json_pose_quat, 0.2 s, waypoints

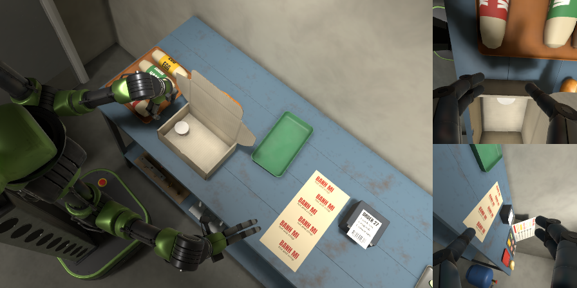R 373 -574 1041, 89 -31 -34, 33 -11 94, 100, tips 0 -59 146, 12 58 146, -12 58 146. L 481 -48 958, 3 0 -100, 100 8 3, 67, tips 0 43 145, 12 -42 147, -12 -42 147. Base. Camera 140 -578 2071, 32 24 -92, 74 -67 8
{"right": {"position": [0.373, -0.574, 1.041], "rotation": [0.466, 0.667, 0.476, 0.332], "gripper": 0.100, "thumb": [0.000, -0.059, 0.146], "index": [0.012, 0.058, 0.146], "middle": [-0.012, 0.058, 0.146]}, "left": {"position": [0.481, -0.048, 0.958], "rotation": [0.011, 0.679, 0.734, 0.009], "gripper": 0.067, "thumb": [0.000, 0.043, 0.145], "index": [0.012, -0.042, 0.147], "middle": [-0.012, -0.042, 0.147]}, "base": [0.000, 0.000, 0.000]}

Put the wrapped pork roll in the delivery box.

{"right": {"thumb": [0.000, -0.060, 0.145]}, "left": {"position": [0.463, 0.018, 0.956], "rotation": [0.016, 0.685, 0.728, 0.016], "gripper": 0.068}}
